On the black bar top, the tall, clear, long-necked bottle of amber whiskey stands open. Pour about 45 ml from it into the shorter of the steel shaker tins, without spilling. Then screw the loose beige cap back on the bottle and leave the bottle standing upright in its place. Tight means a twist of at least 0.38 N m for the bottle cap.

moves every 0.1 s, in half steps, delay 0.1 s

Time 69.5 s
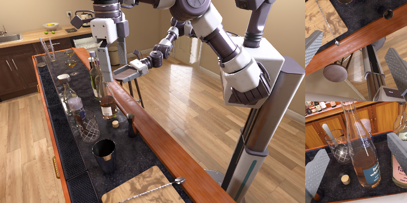C536 R453607451418516445445500583096e540567541 L471558368500600500522500598104e527517395

hold
hold
hold
hold
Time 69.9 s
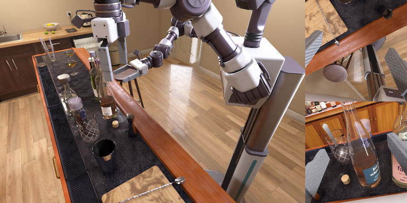C536 R453607451418516445444500583096e540567541 L471558368500600500522500598104e527517395

R504498499
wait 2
R502500499
R494510493
R484522486
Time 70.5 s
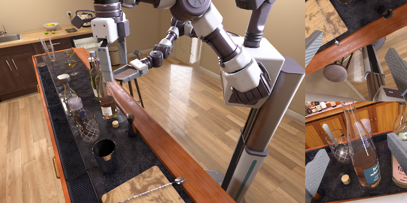C536 R452608450418516445444500583096e539568540 L471558368500600500522500598104e527517395

R473538477
R465548472e463536458
R460554468
R458556468
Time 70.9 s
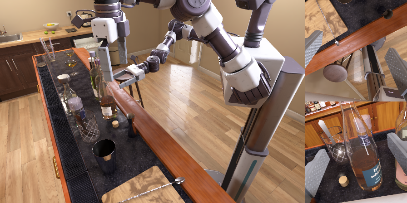C536 R446616446418517445444501583096e533574533 L471558368500600500522500598104e526516395

R460558468
R460556468
R463554471
R466550474
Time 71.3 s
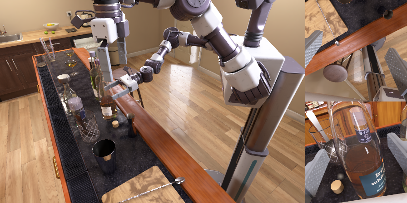C536 R436629438418517445444500583096e527585523 L471558368500600500522500598104e527516395

R473538479
R483526484
R494512493
hold
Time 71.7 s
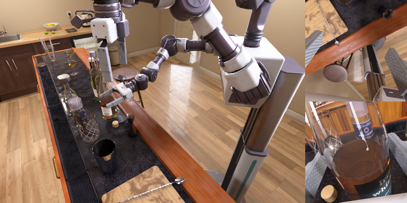C536 R431636435418517445444500583096e525591517 L471559368500600500522500598104e527516395

hold
hold
hold
hold
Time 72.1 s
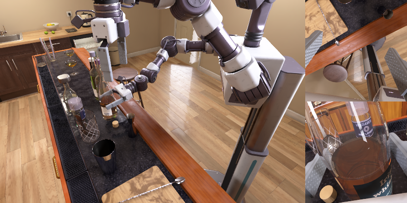C536 R431636435418517445444500583096e525591517 L471558368500600500522500598104e527516395

hold
R503498503
hold
hold
hold
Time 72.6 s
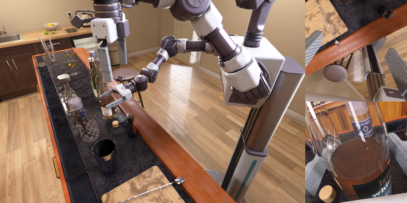C536 R431636435418517445444500583096e525591517 L471558368500600500522500598104e526516395

R504498501500500500460
R504498501500500500460
R502498501500500500460
R502496501500500500460
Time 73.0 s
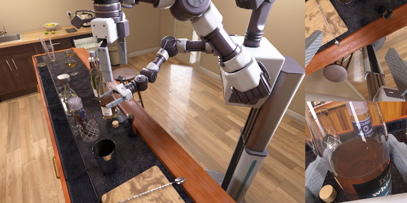C536 R431636435418517445445500583080e525591517 L471558368500600500522500598104e526516395

R504496499500500500460
R506496498501500502490
R506496498501500502490
R506496498500500500490
